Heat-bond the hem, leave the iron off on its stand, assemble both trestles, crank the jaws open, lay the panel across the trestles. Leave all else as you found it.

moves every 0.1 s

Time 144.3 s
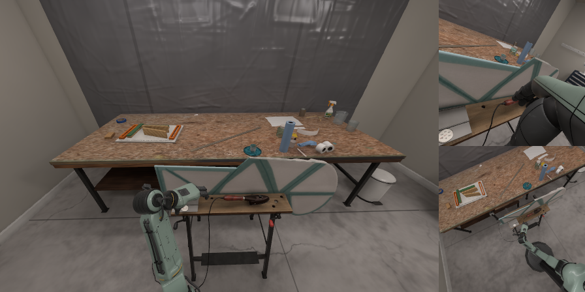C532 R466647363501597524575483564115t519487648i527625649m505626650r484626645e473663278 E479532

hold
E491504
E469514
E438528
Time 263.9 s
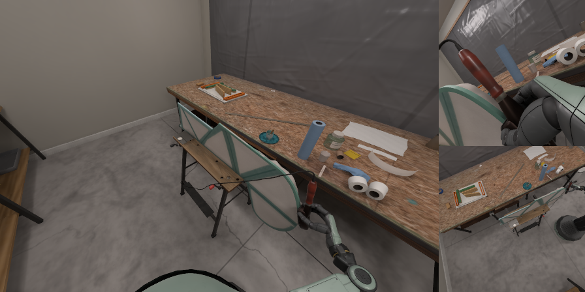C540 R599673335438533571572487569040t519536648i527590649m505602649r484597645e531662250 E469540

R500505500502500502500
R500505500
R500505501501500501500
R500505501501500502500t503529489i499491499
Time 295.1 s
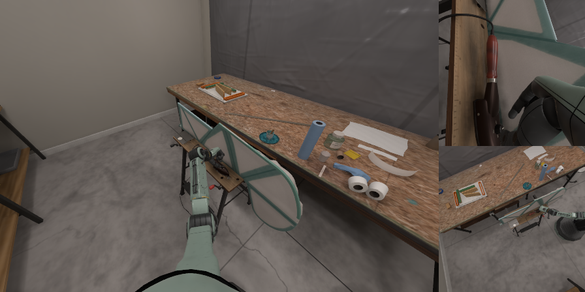C540 R501681421551586501515490598013t520534648i521578649m508553588r487549579e484645305 E469540

R503506499t499497501i499504501m500500502r500500501
R506510499
R507511499
R507510499
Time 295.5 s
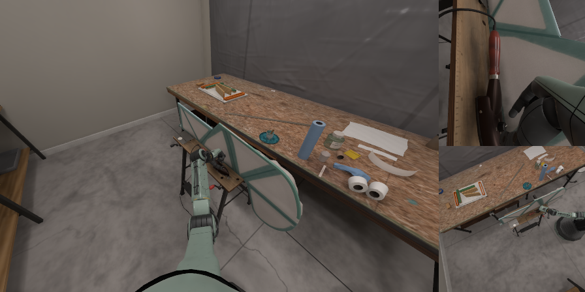C540 R503685420551586501515490598017t519531649i520582650m508552590r487549580e485646305 E469540

R505508500
R503506500
hold
hold
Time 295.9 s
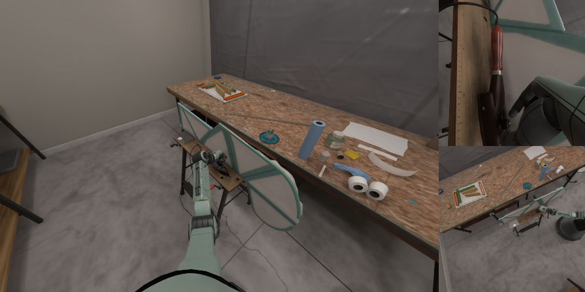C540 R504687420551586501515490598018t519530649i520582650m508552590r487549580e486646304 E469540

Rt500503500i500497500
Rt500506500i501494500
Rt500506500
Rt500505500i501494500
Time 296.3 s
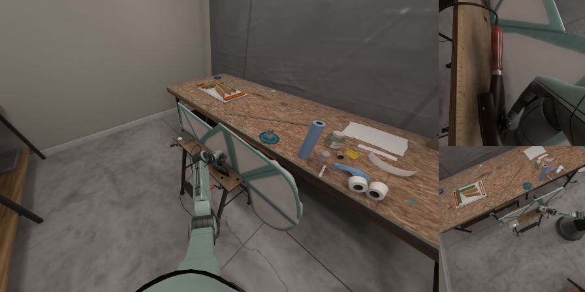C540 R504687420551586501515490598009t519536649i521577650m508552590r487549580e486647304 E469540

Rt500505500i500495500
Rt500504500i500495500
Rt500505500i501494500
Rt500505500i500499500
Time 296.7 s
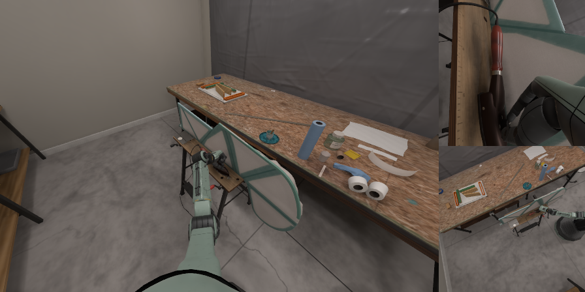C540 R504687420551586501515490598003t519540649i521572651m508552590r487549580e486647304 E469540

Rt500502499i500497499
Rt501505498i501493498m500500498r500500499
Rt501509497i502489497m500499496r500500496
Rt501511497i502488496
Rm500500496r500500496
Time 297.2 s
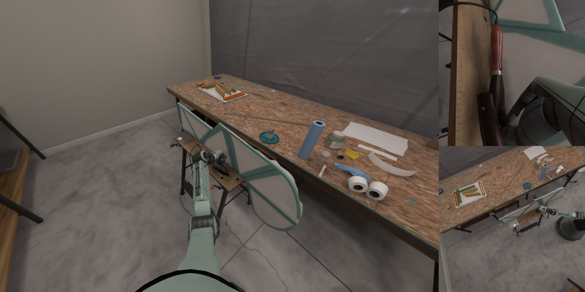C540 R504687420551586501515490598001t519541649i521571650m508552587r487549577e485646304 E469540

Rm500500496r500500497
Rm500500496r500500497
Rm500500496r500500497
Rm500500496r500501497
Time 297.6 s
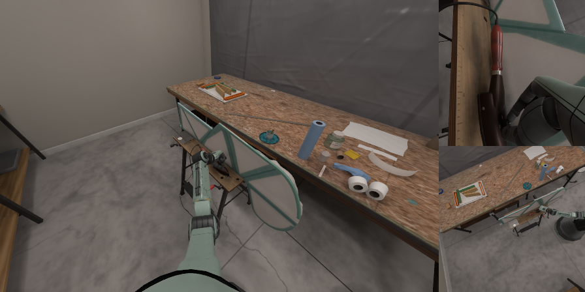C540 R504687420551586501515490598001t519541649i521571650m508552582r487549573e486647304 E469540

hold
R500500499500497500500t502510497m500500496r500501497
R500500499499492499500
R500500498499487498500
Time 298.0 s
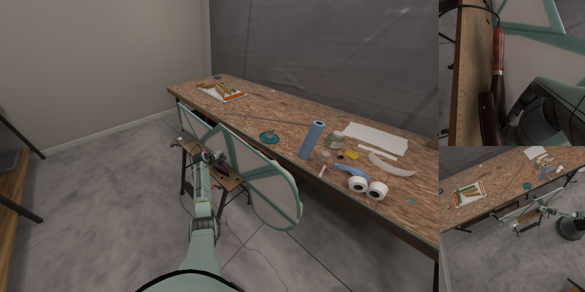C540 R504687420551586503509491599001t519541649i521571650m508552577r487550569e486648303 E469540

R500500498499484498500m500502499r500501498
R500500498499482498500
R500500498499482498500
R501500498499482499500
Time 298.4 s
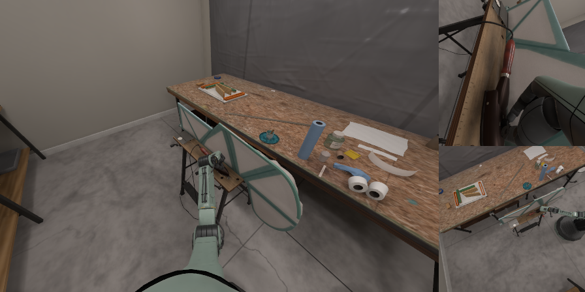C540 R504687420552584515483493598002t520541649i521571650m508554576r487551567e490652297 E469540

R501500498499482499500
R501500498500482498500
R501500498500481498500
R501501498500481498500
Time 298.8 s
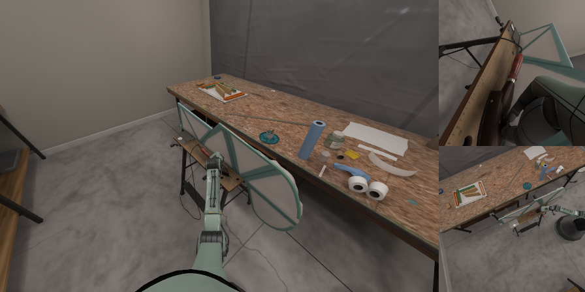C540 R504687420548583529456494589002t520541649i521571650m508554576r487551567e494655293 E469540

R501500498500482498500
R502500498500482498500
R502501498500482498500
R502501498500482498500
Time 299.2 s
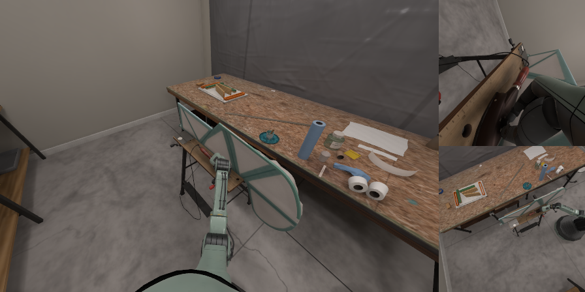C540 R505687420541581542432496574002t520541649i521571650m508554576r487551567e498655292 E469540

R502501498500482498500
R502500498500482498500
R502500498500481499500
R503501499501481499500
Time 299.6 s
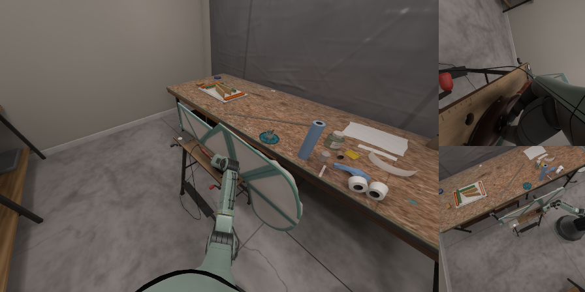C540 R505687419530580553414498552002t521541649i521571650m508554576r487551567e502654293 E469540

R503501499501482498500t499510497r500501500
R503501499501482498500
R503501499501482499500
R503501499501482499500
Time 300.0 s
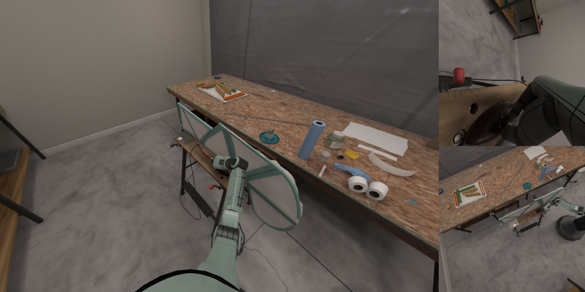C540 R505687419516578561404499526002t520541649i521571650m508554576r487552567e507651297 E469540

R503500499501482499500
R502500499501484499500
R502501500500487499500
R501501500500491499500
